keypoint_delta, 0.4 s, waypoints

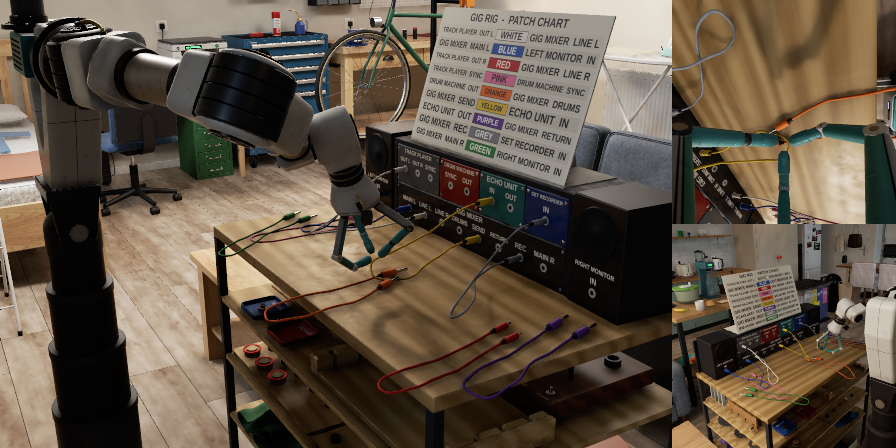R 64 518 1328, 25 91 32, -94 15 32, 16, tips 0 -15 167, 12 7 167, -13 7 167. Base. Camera 569, -1 31 95, 100 2 0

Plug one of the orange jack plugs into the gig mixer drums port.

R500500500494501502506499498t500500499i482489491m500500499 B500500500
